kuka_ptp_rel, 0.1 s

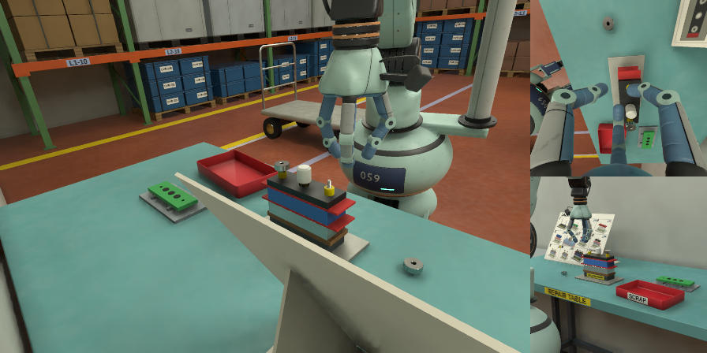R joints -7 14 99 -1 58 55, 456 60 177, 0 0 -100, 68 -74 0, 32, tips 0 -26 146, 20 11 145, -20 12 145. Torso joints 227. Base. Camera 898 211 357, -74 -52 -42, -55 83 -7

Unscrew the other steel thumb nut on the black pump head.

PTP_REL {A1 1.54, A2 -0.59, A3 0.77, A4 0.01, A5 -0.54, A6 9.10}
GRIP(30.1)
SET_thumb({thumb_x 0.0, thumb_y 3.6, thumb_z -1.8})
SET_index({index_x -4.5, index_y -2.7, index_z -1.9})
SET_middle({middle_x 5.0, middle_y -1.9, middle_z -2.0})
